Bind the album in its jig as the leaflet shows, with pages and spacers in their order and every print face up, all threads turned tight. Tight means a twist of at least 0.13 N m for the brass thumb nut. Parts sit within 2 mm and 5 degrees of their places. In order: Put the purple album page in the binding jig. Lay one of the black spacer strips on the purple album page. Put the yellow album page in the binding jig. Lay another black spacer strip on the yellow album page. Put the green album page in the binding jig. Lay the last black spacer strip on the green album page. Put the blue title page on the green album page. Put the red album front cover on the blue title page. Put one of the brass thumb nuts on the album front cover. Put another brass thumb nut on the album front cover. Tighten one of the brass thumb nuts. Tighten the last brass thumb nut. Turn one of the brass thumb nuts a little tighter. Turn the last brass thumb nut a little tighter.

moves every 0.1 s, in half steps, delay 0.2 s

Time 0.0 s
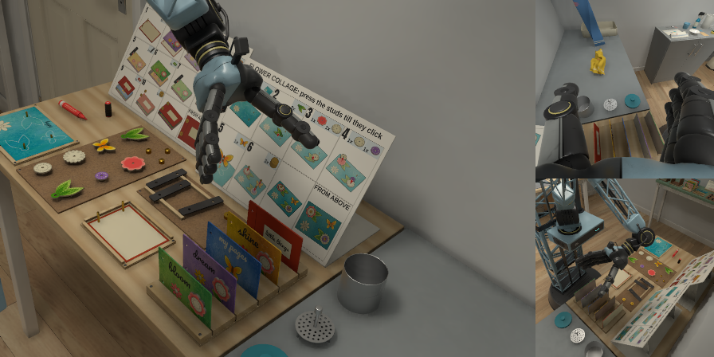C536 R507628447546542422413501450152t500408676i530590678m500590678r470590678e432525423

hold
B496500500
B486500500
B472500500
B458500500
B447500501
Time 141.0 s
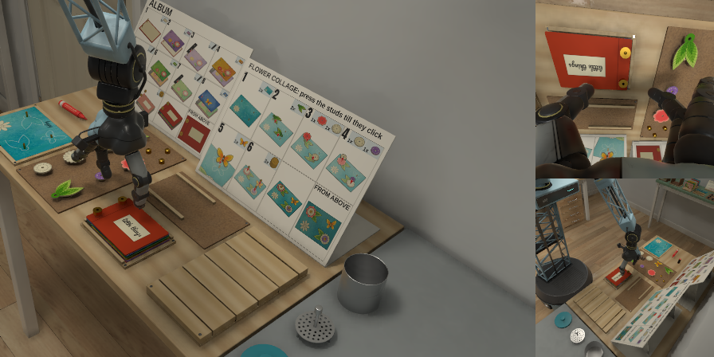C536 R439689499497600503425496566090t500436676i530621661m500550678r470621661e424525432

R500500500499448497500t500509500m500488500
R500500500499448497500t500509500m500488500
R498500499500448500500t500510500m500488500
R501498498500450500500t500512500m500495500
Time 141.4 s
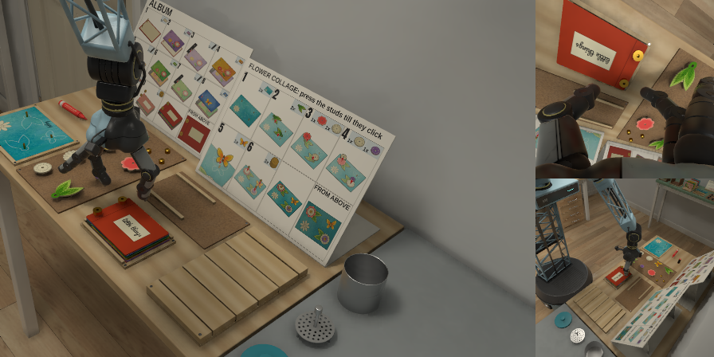C536 R438689499499600500405499530063t500448676i530621661m500534678r470621661e427527429

R501498498500450500500t500512500m500495500
R500500500500448500500t500512500m500497500
R500502500500448500500t500512500
R500500500500448500500t500512500
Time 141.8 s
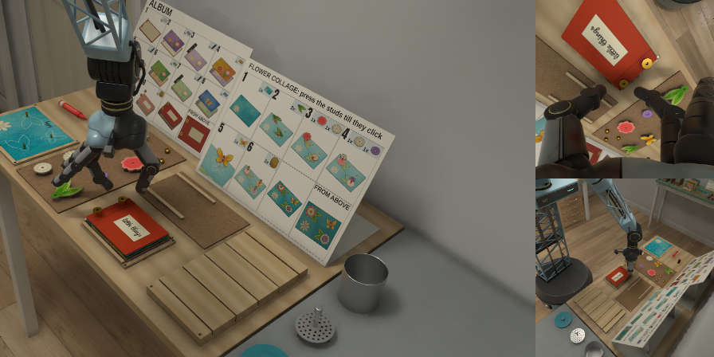C536 R438689498499600500400499499045t500458676i530621661m500526678r470621661e430529427

R501500498500448500500t500503499m500495499
R500498500500448500500t500510496i500501499m500481493r500501499
R500500500500450500500t500502500i500504496m500501500r500504496
R502500501500450500500t500503501m500505502
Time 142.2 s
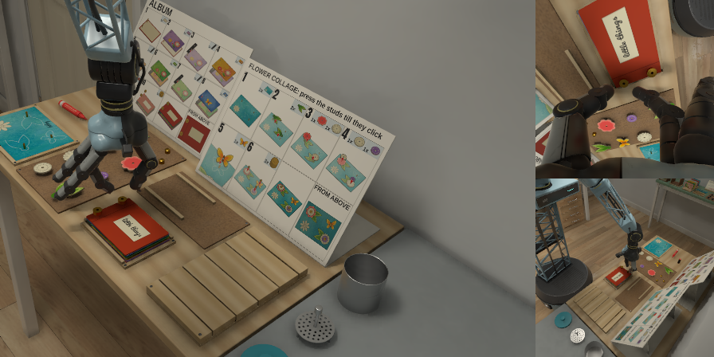C536 R438689498499600499409499458028t500470676i530621661m500521678r470621661e434532423

R500504500500448500500t500501502
R500506500500448500500t500503499i500504497m500495498r500504497
R501508498500448500500t500502500i500503497m500501500r500503497
R500506500500448500500t500501500i500505496r500505496
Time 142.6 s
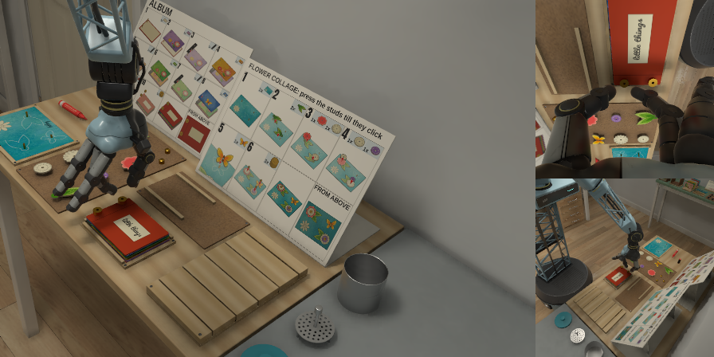C536 R439689498500600499427499431025t500473676i530620661m500522678r470620661e437534421

R500506500499448502500
R500508500499452502500i500502498r500502498
R503508499500470500500
R500508500m500501500
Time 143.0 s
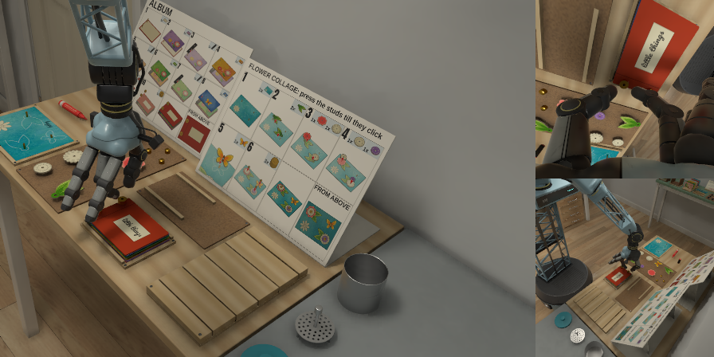C536 R439691498499600498462498408024t500475675i530624657m500522678r470624657e441539418

R497512501
R498518499e506516500
R501522498e509520499
R501520498e505518504
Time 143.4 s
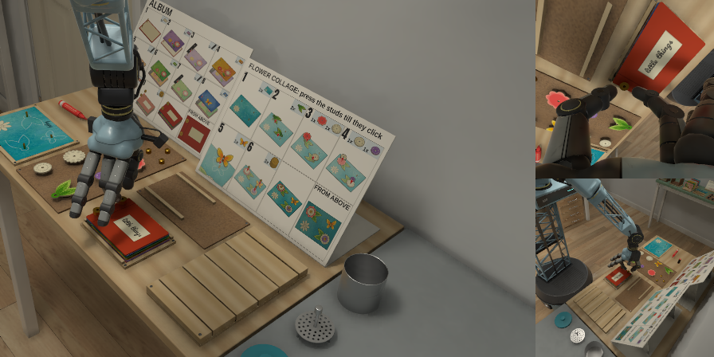C536 R439692498500600499470499405025t500475676i530624657m500523678r470624657e441540419

R500514500e500510506
R497510501e499504504
Re499502502
hold
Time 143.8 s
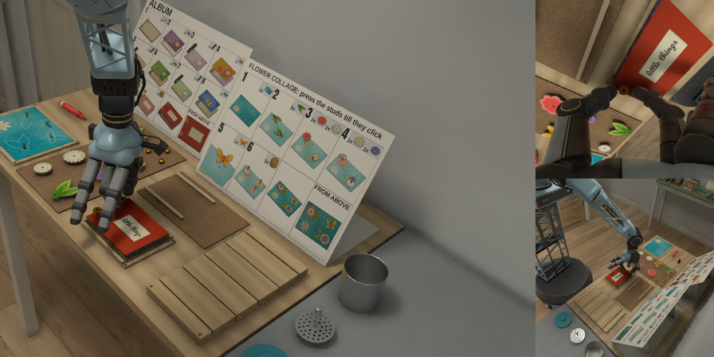C536 R439697498500600498470498405025t500475676i530624657m500523678r470624657e442544419

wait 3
Rt500503500m500497500
Rt500504500m500495500
Rt500504500
Rt500504500m500495500
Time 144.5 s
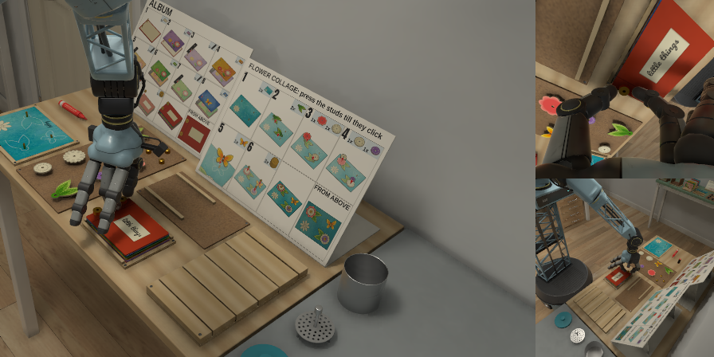C536 R439697498500600499470499405023t500476676i530624657m500522678r470624657e442544419

Rt500501500m500498499
Rt500504499i500497503m500494498r500497503
Rt500507498i500493506m500489496r500493506
Rt500509497i500493506m500487495r500493506
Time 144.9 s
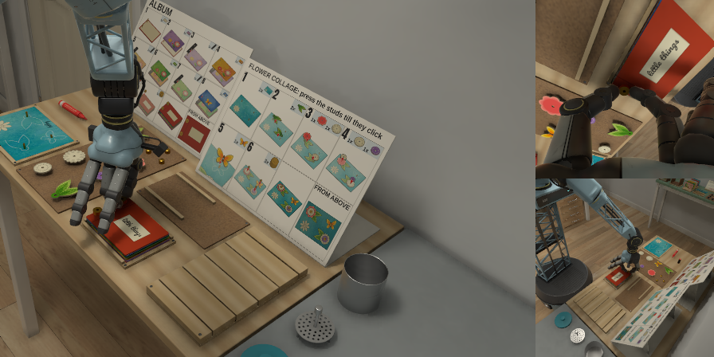C536 R439697498500600499470499405016t500479676i530624657m500518678r470624657e442544419

R500500500500510500500i500492506r500492506
R500500500500528500500t500509497i500492506m500487495r500492506
R500500500500554500500i500492506r500492506
R500500500500578500500i500492505r500492505
